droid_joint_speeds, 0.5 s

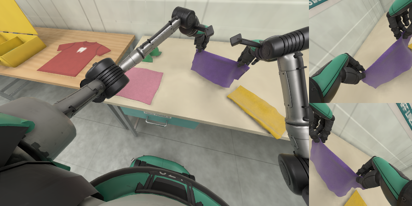R joints 41 28 -19 109 9 -85 35, 615 -244 969, 29 -7 -96, 93 -22 29, 1, tips 14 38 124, 22 53 126, 2 54 126, -12 47 122, -28 49 110. L joints 75 4 -48 59 49 -54 -1, 699 -75 969, 21 -18 -96, -73 62 -28, 0, tips 17 -40 125, 22 -55 127, 2 -52 126, -12 -47 121, -28 -49 110. Torso joints 228. Base. Head 14 49. Camera 135 19 1266, 53 16 -83, 24 -97 -4

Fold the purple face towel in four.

[-0.31, 0.17, 0.13, 0.34, -0.30, -0.16, 0.34, 1.00, 0.000, 0.000, 0.000, 0.000, 0.000, 0.000, 0.000, 0.000, 0.000, 0.000, 0.000, 0.000, 0.000, 0.000, 0.000, 0.19, -0.29, -0.19, -0.55, 0.69, 0.32, -0.70, 1.00, 0.000, 0.000, 0.000, 0.000, 0.000, 0.000, 0.000, 0.000, 0.000, 0.000, 0.000, 0.000, 0.000, 0.000, 0.000, 0.002, 0.000, 0.000, 0.000, 0.00, 0.00]
